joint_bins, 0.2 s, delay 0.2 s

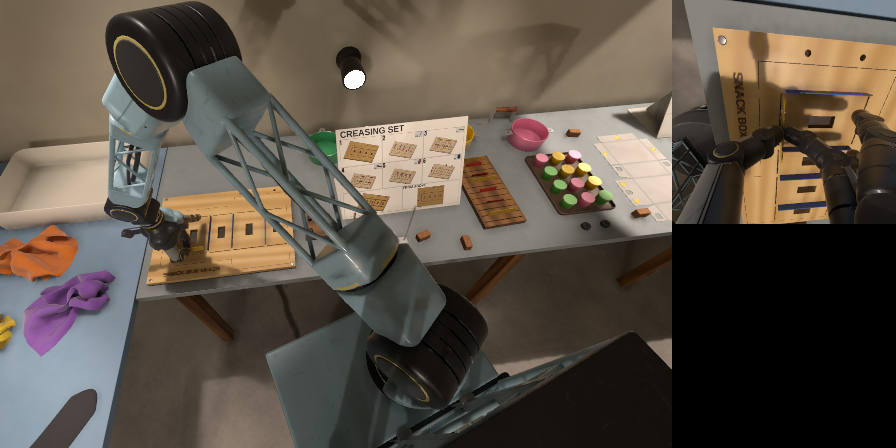R joints -24 52 16 98 -35 35 81, 641 381 63, 9 -9 -99, 95 -29 11, 0, tips 0 -12 175, 30 97 176, 0 8 177, -30 102 174. Torso joints 584. Base. Head -25 56. Camera 4 173 923, 50 -23 -83, -42 -91 0

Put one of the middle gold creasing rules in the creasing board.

127 129 127 128 128 127 129 0 128 128 128 128 128 128 128 128 128 128 128 128 128 128 128 128 128 128
